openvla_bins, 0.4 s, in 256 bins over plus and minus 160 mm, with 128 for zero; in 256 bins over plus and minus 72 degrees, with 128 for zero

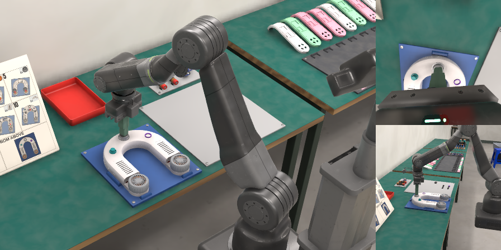R -192 17 1880, -6 78 62, 60 -47 64, 0. Base. Camera 1259, 6 -78 -62

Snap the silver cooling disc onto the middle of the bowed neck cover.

127 135 133 128 128 128 0 128 128 128
